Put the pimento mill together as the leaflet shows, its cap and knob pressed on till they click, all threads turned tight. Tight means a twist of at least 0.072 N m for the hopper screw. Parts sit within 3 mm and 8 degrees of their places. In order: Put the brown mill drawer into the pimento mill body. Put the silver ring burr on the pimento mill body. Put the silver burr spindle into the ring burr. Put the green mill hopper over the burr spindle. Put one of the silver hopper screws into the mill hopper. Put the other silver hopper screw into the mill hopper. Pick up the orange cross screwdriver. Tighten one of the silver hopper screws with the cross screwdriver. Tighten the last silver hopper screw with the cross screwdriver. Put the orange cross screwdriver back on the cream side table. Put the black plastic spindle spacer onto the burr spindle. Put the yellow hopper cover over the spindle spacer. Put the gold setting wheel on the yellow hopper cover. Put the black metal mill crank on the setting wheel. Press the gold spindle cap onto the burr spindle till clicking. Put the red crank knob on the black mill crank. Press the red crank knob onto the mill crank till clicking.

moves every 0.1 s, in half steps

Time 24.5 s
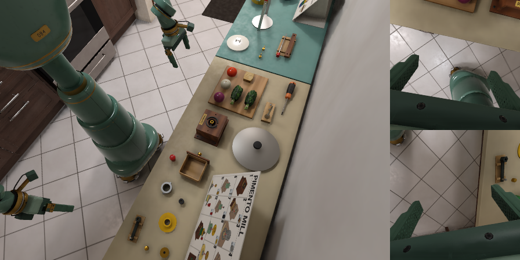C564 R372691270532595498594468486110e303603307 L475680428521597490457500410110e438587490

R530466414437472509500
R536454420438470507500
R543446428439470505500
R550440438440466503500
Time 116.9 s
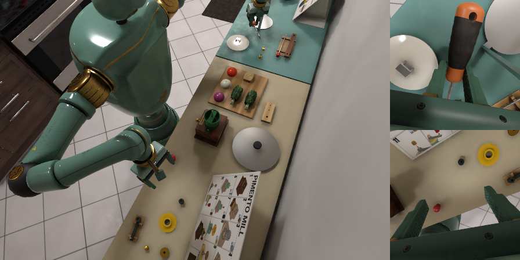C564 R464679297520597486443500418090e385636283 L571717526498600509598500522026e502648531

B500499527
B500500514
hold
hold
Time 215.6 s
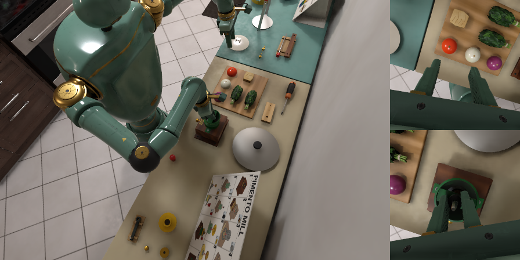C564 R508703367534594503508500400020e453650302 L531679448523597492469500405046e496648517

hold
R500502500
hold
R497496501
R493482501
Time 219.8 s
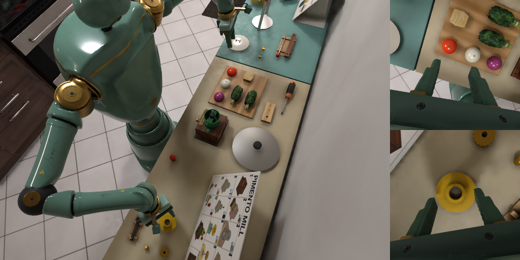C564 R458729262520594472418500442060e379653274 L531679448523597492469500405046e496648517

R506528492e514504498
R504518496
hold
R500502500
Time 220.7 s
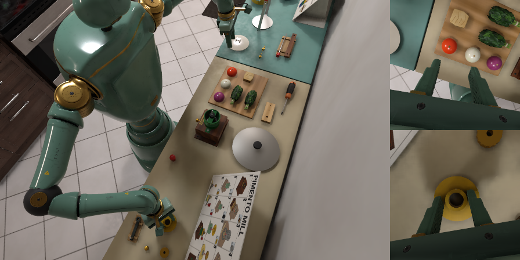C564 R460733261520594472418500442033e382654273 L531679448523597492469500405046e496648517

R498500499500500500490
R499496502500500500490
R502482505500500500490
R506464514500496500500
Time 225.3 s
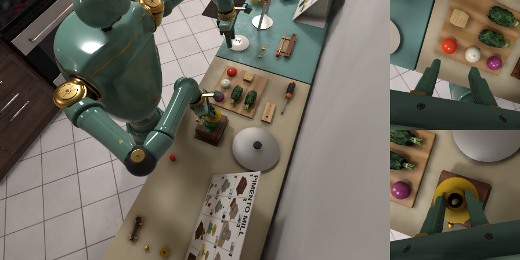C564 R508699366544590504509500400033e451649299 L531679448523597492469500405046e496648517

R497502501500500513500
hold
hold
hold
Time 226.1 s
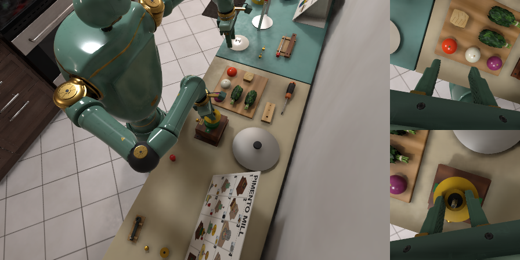C564 R508701366535594503509499400033e453648302 L531679448523597492469500405046e496648517

hold
hold
hold
R499500502499500502517
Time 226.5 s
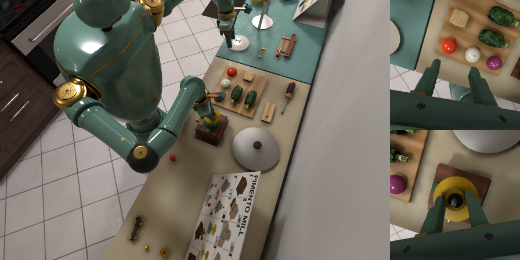C564 R507701366535594503509500400034e453649301 L531679448523597492469500405046e496648517

hold
R500500500500500500500
hold
R498496499
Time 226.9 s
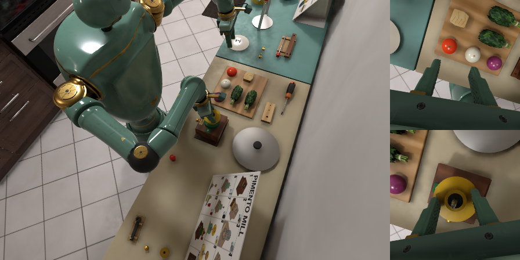C564 R507701366534594503509500400050e453649302 L531679448523597492469500405046e496648517

R493482501
R488466501
R483454498
R479446496
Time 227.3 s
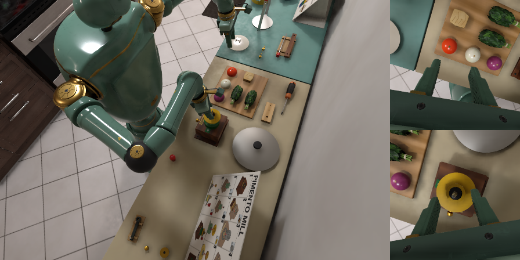C564 R505694366535594503509500400050e452645301 L531679448523597492469500405046e496648517

R480452499
R487464500
R493480501
hold
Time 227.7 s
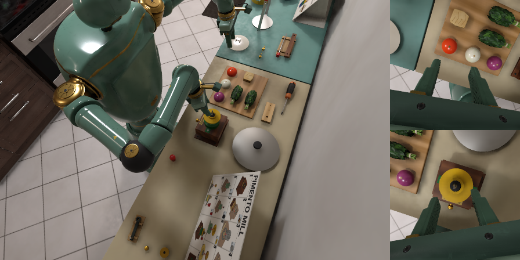C564 R502687366534594503509500400050e451640299 L531679448523597492469500405046e496648517

hold
hold
R490506475500506500510
R480512447501512503500
R468518417501518503500
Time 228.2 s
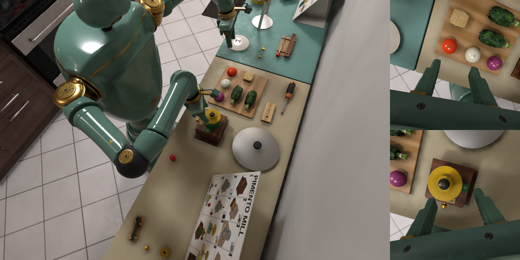C564 R499689358534594501503500400060e448641296 L531679448523597492469500405046e496648517

R462520398501524503500
R459522390501526503500
R458524389500526504500
R456526388500526504500
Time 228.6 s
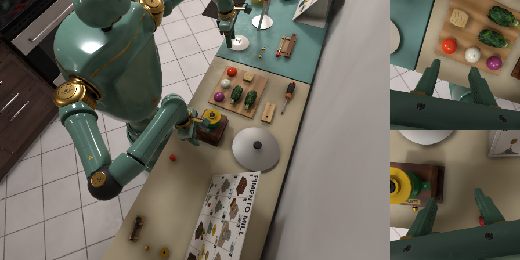C564 R491694335531595496484501401060e430644282 L531679448523597492469500405046e496648517

R457526386499526502500
R457526386499528502500
R456526388499528502500
R458526389499526502500
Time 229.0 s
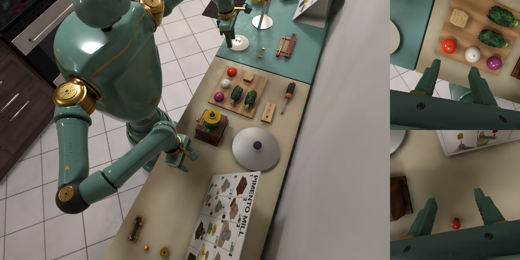C564 R481700310529595490464501407060e409647274 L531679448523597492469500405046e496648517

R459526387499526502500e415498486
R459526387497526501500
R458526389497526501500
R458528389497526501500
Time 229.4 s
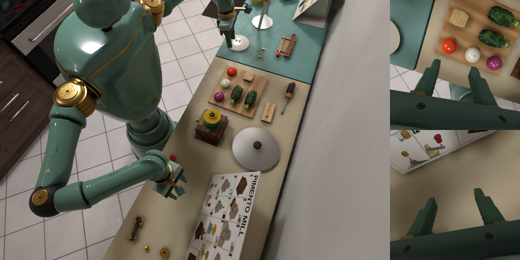C564 R472706285526595484447500415060e391647272 L531679448523597492469500405046e496648517

R458528389498526499500
R458528389498526499500
R457528391496526498500
R457530391496528498500
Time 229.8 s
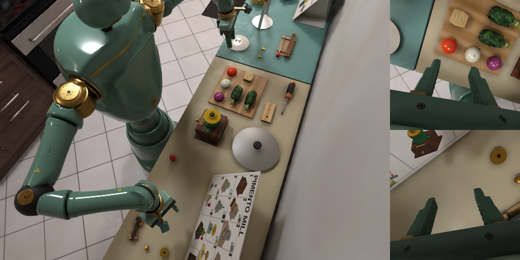C564 R463713261523595478431500427060e380648273 L531679448523597492469500405046e496648517

R459532392496526498500
R461536395497524496500
R464540403497522496500
R477540430496516498500
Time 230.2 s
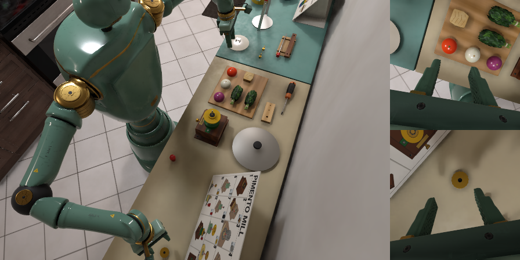C564 R455721239520594473420500441060e377649274 L531679448523597492469500405046e496648517

R492536462498508499500
R501522485
hold
hold
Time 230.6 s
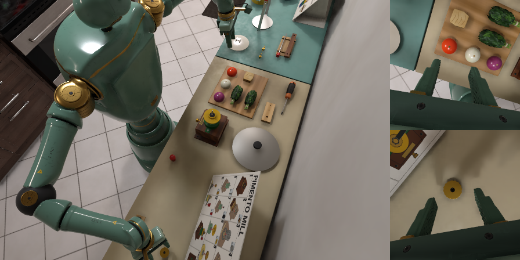C564 R455725236520594473418500442060e379651273 L531679448523597492469500405046e496648517

hold
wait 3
R502500501
hold
hold
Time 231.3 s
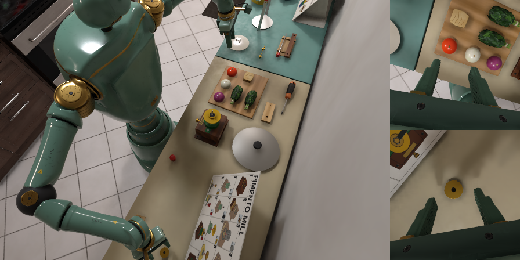C564 R455725236520594472418500442060e379651273 L531679448523597492469500405046e496648517

hold
R505512498498502499500
R511526492e521504497
R512534490
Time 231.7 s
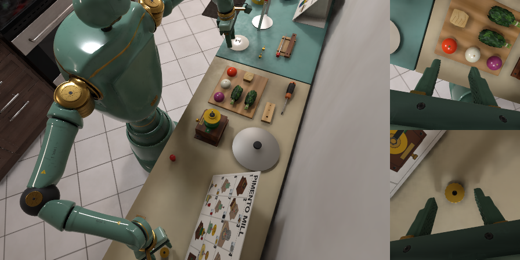C564 R457729235520594472418500443060e381652273 L531679448523597492469500405046e496648517

R509534491
R505530494499500502500
R504518493
R501508498
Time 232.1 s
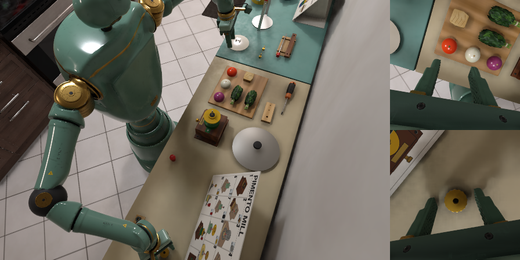C564 R458735233519594471418499443060e385654273 L531679448523597492469500405046e496648517

hold
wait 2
R500500500
R500500500500500500460
R500500500500500500460
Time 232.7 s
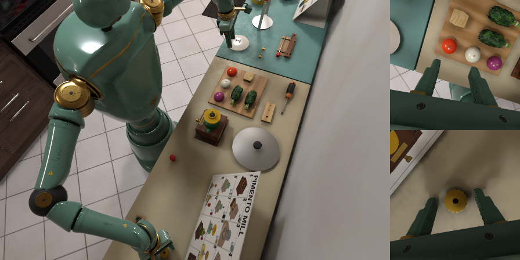C564 R458735234519594471418499443051e385654273 L531679448523597492469500405046e496648517

R498500499500500500460
R500498500500500500490
R500496500500500500490
R502480505500500500490
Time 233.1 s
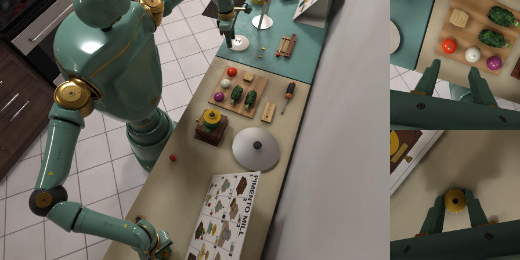C564 R458734234519594471418499443033e385654273 L531679448523597492469500405046e496648517

R504462513500498500500
R512448538502492501500
R525440566502484501500
R532440588501480503500
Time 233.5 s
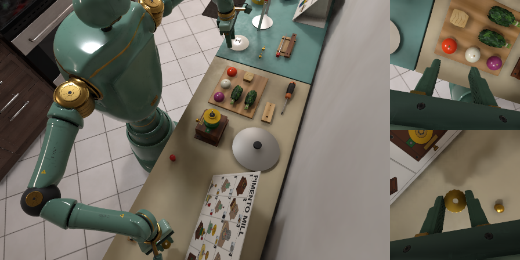C564 R462723244521594473423499436033e382651273 L531679448523597492469500405046e496648517

R538442602503478504500
R541448608504476502500
R541452608504474502500
R542454611504474502500
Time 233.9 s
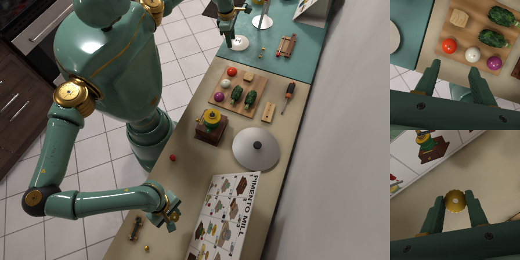C564 R470712267524595478436499424033e385649272 L531679448523597492469500405046e496648517

R541456613504474502500e548484498
R541458613504474502500e555484499
R543458614502474501500
R543462614502474501500
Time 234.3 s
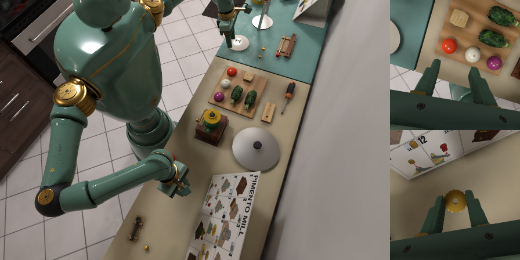C564 R480703291527595484451499413033e396646272 L531679448523597492469500405046e496648517

R541462613502474501500
R541462615503474499500
R542462616501474498500
R541466615501474498500
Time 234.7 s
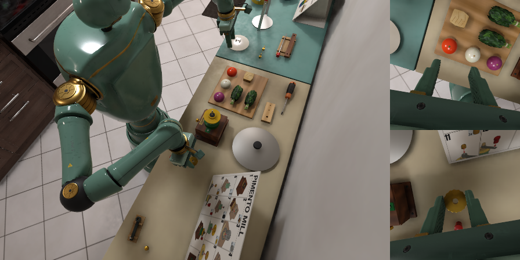C564 R489695316529595490469500405033e414644275 L531679448523597492469500405046e496648517

R541466613501474498500
R543468614501474498500
R543468614501474498500
R541470615502474496500
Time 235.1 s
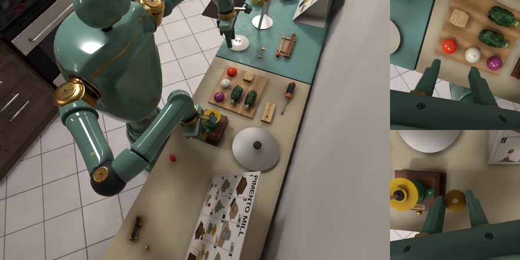C564 R498688340531595496488500401033e434640284 L531679448523597492469500405046e497648517

R541472615502474496500
R541478613500474496500
R539486605500476496500
R526508572500482496500
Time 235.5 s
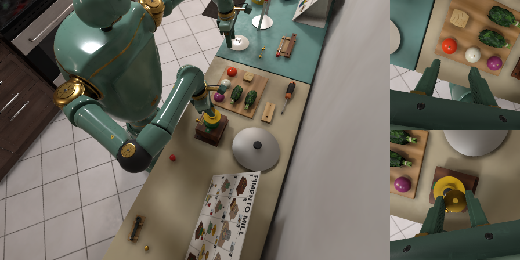C564 R506685364534594502506499400033e450637299 L531679448523597492469500405046e497648517

R513524536502490496500
R504520511
R501506503
hold
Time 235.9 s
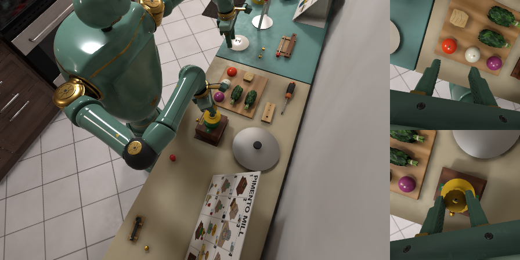C564 R508688366535594503509500400033e453640302 L531679448523597492469500405046e496648517

hold
hold
hold
R496500498
R496500498
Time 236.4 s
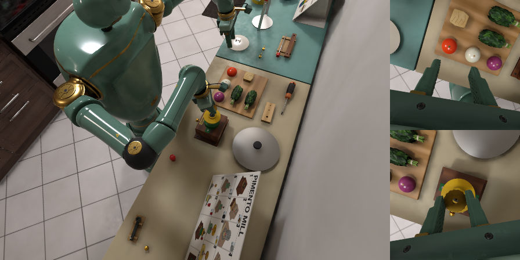C564 R507688366535594503509500400033e453640301 L531679448523597492469500405046e496648517

hold
R498498499
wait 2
R500504500499500502500
R500510500
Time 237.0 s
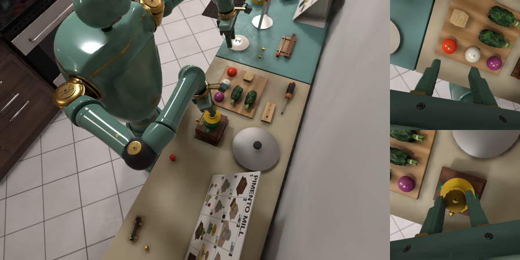C564 R507689366534594503509500400033e453640301 L531679448523597492469500405046e496648517

R500512500
R500510500
R497512501
R497516501
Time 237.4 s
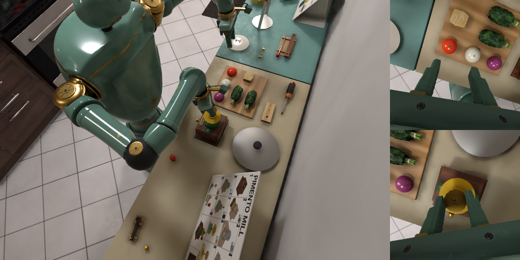C564 R507691366534594503509500400033e453642302 L531679448523597492469500405046e496648517

R500516500
R500514500
hold
R497502501
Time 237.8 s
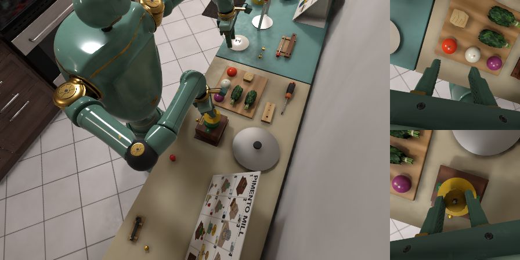C564 R507695366534594503509500400033e453643302 L531679448523597492469500405046e496648517

hold
hold
R500512500
R500526500
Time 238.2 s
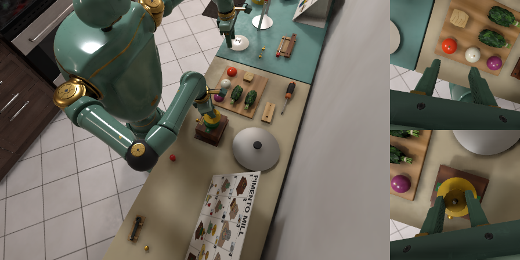C564 R507697366534594503509500400033e453644301 L531679448523597492469500405046e496648517

R498526499
R498516499
hold
R499502502
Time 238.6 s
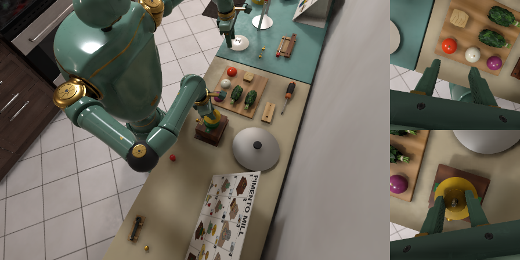C564 R507699366534594503509500400033e453646301 L531679448523597492469500405046e496648517

hold
hold
R500504500500500500517
hold
hold
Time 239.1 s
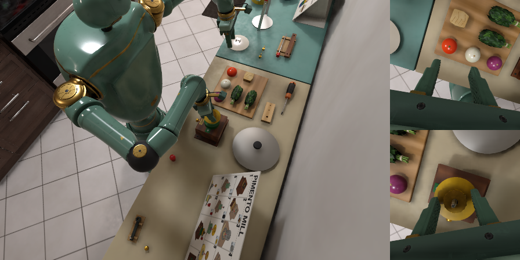C564 R508700366534594503509500400050e453647302 L531679448523597492469500405046e496648517

R497498501
R496488500
R489474499
R485458499
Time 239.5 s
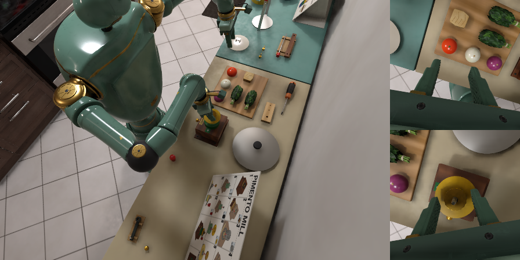C564 R507697366534594503509500400050e453645301 L531679448523597492469500405046e496648517

R480448499
R480448499
R485458499
R489474499
